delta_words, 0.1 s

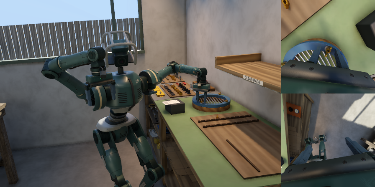R -197 308 980, 0 100 0, -80 0 -60, 110. L 409 544 1569, 0 100 0, -79 0 62, 46. Base. Camera 623, -2 28 96, 100 7 0

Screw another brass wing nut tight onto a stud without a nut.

R right 0 L ccw 29 open 1 B500500500
